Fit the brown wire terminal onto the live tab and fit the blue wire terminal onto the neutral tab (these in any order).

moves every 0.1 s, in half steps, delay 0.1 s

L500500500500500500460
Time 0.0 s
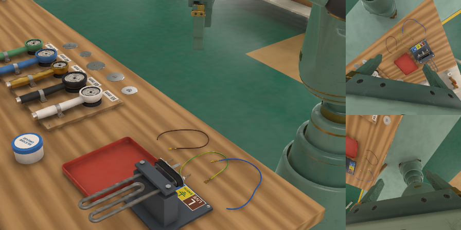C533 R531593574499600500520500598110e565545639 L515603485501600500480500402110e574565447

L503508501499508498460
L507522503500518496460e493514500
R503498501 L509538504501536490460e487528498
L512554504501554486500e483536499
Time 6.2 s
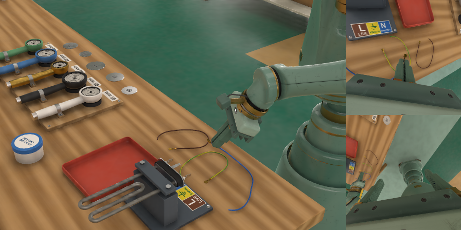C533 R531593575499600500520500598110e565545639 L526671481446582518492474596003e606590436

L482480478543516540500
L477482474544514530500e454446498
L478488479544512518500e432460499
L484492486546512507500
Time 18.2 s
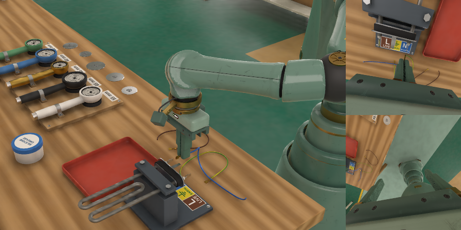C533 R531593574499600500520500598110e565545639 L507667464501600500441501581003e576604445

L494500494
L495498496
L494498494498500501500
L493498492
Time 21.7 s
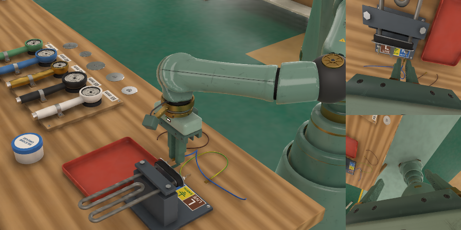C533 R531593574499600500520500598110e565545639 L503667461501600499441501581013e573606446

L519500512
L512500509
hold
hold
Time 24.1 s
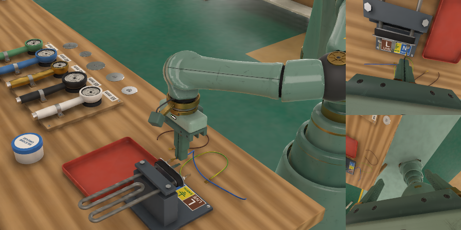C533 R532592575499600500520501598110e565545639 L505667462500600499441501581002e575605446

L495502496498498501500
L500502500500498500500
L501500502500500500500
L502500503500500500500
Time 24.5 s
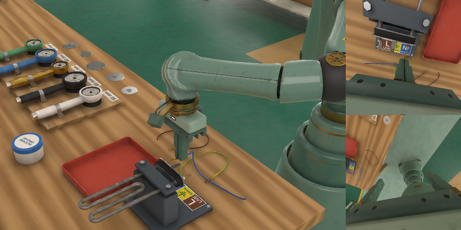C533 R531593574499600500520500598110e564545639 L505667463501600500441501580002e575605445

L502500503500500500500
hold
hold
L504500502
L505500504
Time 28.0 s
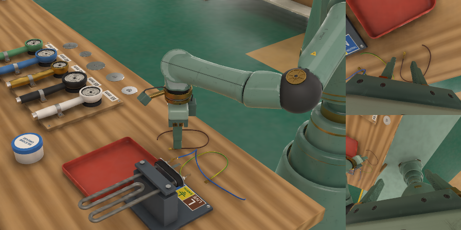C533 R531593575499600500520500598110e565545639 L504683498501600500498500600041e563619458

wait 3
L502498499
hold
L500498500
L500498500
hold
L500502500500500500472
L500508500500498500500
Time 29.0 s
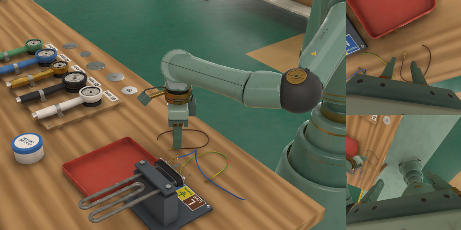C533 R531593575499600500520500598110e565545639 L504682498500600500498500600041e563619458

L500512500500496500500
L500514500500494500500
L501514502
L501516502
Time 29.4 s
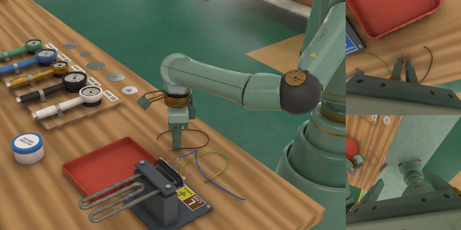C533 R531593574499600500520500598110e565545639 L503685498501600500495500600013e563620459

L500516500
L502512499
hold
L500500500
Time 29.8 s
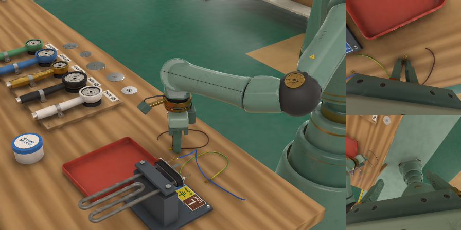C533 R531593574499600500520500598110e565545639 L504688498501600500495500600013e564622460

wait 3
L501500502
L501502502
L502504499
L500498500
hold
hold
L503500501
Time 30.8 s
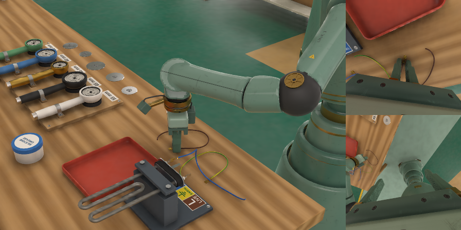C533 R531593575499600500520500598110e565545639 L503688498500600500495500600013e563622460

hold
hold
L500500500500500500488
hold
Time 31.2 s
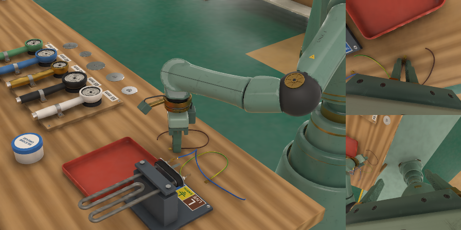C533 R531593575499600500520500598110e565545639 L503688498500600500495500600013e564622460

hold
hold
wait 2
L502492499
L502484499
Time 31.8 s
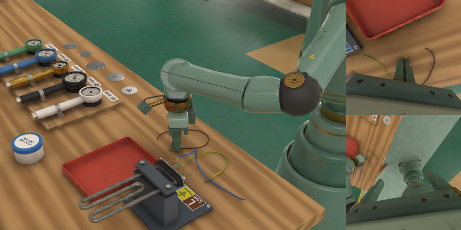C533 R531593574499600500520500598110e565545639 L503688498501600500495500600003e563622460

L502468499
L504454495503500501500
L509440488515500502500
L513430478531502505500
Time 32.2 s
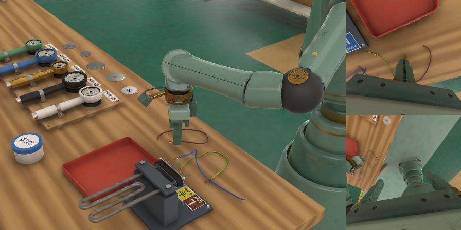C533 R531593575499600500520500598110e565545639 L504681497500600502495498600003e564619458

L521430469548502506500
L524436462561502508500
L524444455568500508500
L525454452568496508500
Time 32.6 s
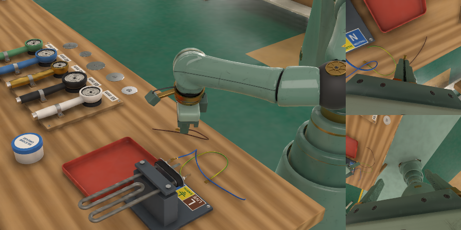C533 R531593574499600500520500598110e565545639 L508667491495593537497463593003e576609446

L524464450567492506500e548436471
L522472447564488505500e532454483
L519478446560484506500e530496491
L519484446555480506500
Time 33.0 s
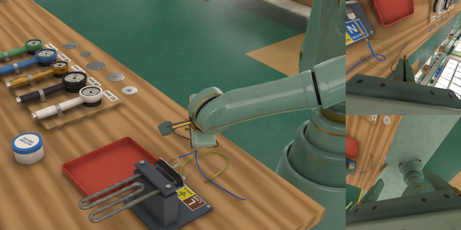C533 R531593575499600500520500598110e565545639 L513660480488566574494425565003e586596440

L524492443555474509500
L527498437556466511500
L526506431553460514500
L519516428551454518500
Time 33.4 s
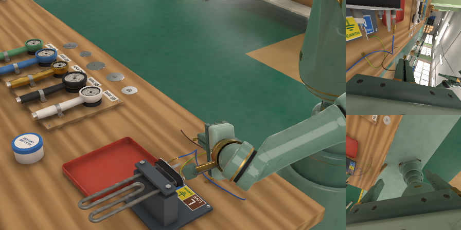C533 R531593574499600500520500598110e565545639 L518658468467531589490405530003e596607440

L510524431542456519500
L500528442531466516500
L491530459518478510500
L487526475508490505500
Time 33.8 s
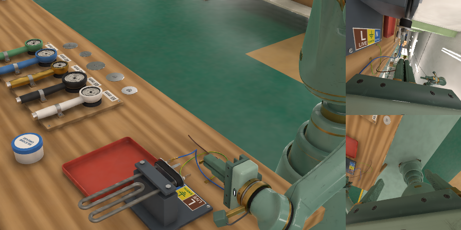C533 R532593574499600500520500598110e565545639 L519663454441502581499400502003e603624446

L490516487
hold
hold
hold
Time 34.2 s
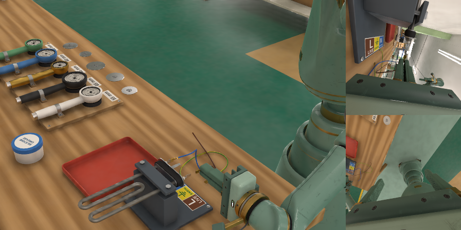C533 R531593574499600500520500598110e565545639 L517665452439500579500400500003e597628449

hold
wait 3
L501502502
hold
hold
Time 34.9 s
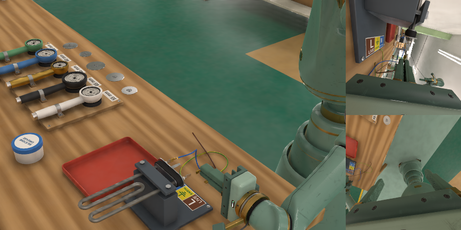C533 R531593574499600500520500598110e565545639 L517666452439500579500400500003e597628449

L502498499
hold
L496498498
L491498496
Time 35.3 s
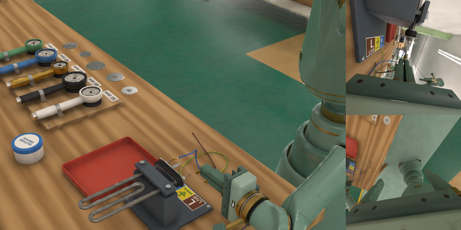C533 R531593574499600500520500598110e565545639 L517666452439500579500400500003e597628449

L488498496
L490498495
L492498495
L494498494
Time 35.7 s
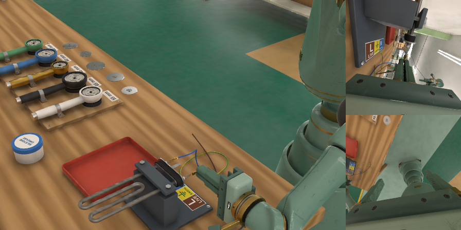C533 R531593574499600500520500598110e565545639 L515666451439500579500400500003e594628449

L494500494
L493498497
L495498496
hold
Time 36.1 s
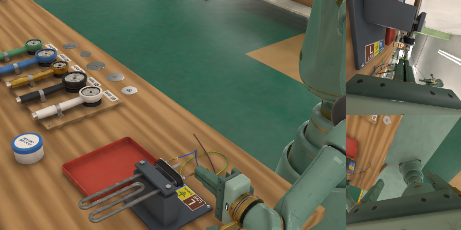C533 R532593575499600500520500598110e565545639 L514666450440500580500400500003e591628450

hold
L494498494
L490498492
L487498489501496502500
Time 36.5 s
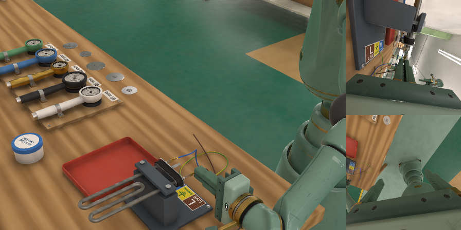C533 R532593575499600500520500598110e565545639 L514666450440500580500400500003e590628450

L486498488
L483498487499494503500
L481498484
L480498482
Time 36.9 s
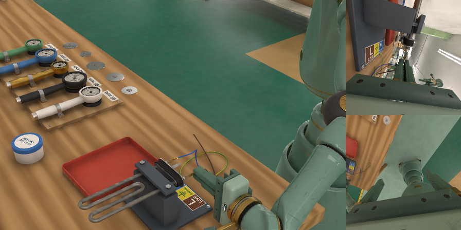C533 R532592575499600500520501598110e565545639 L513666450440500580500400500003e587629452

L479498480
hold
hold
hold
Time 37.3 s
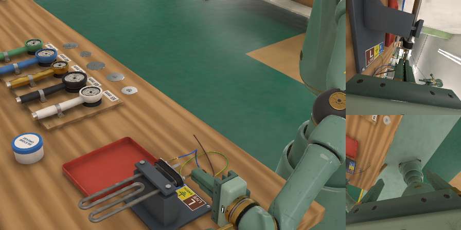C533 R532592575499600500520501598110e565545639 L512666448441500580500400500003e582629453

hold
L489498490
L494498494500494500500
L498500497
L500500500502498499500
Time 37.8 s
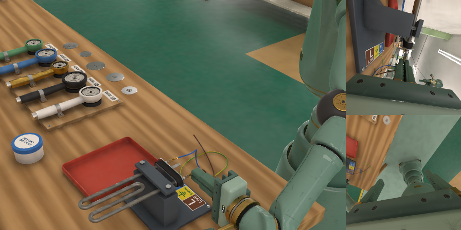C533 R532592575499600500520501598110e565545639 L512666448440500580500400500003e585629452

L501500502
L504500502
hold
hold
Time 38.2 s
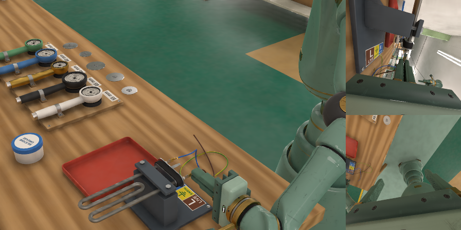C533 R531593574499600500520500598110e565545639 L512666448439500579500400500003e588629451

L501498502500500500500
hold
hold
hold
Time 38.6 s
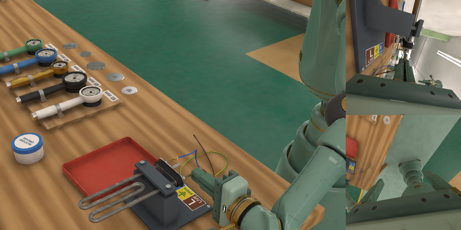C533 R531593574499600500520500598110e565545639 L512666448438500579500400500003e588629451

L501498502500500500500
hold
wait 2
L501498502500500500510
hold
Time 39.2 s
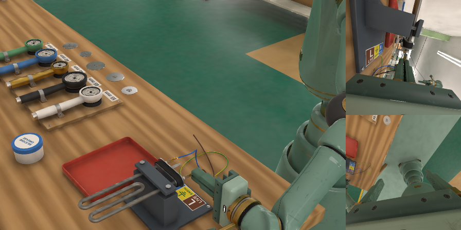C533 R531593574499600500520500598110e565545639 L512666448438500579500400500003e588629451

hold
L506500499500502500500
L513500494500502500527
L522494489500502500500
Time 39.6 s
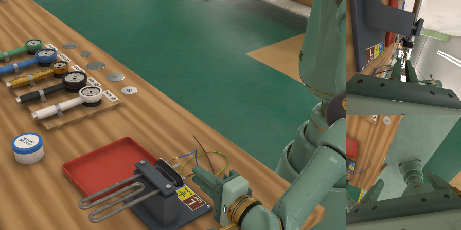C533 R531593574499600500520500598110e565545639 L513666448439500579500400500028e588628451

L533486485
L543474478
L548462475
L543458478
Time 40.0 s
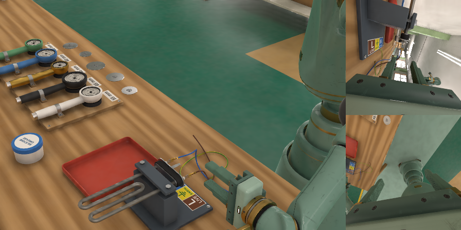C533 R531593574499600500520500598110e565545639 L520662444439500579499400500040e594626448

L534460486
L523466491
L517476494
L510484497
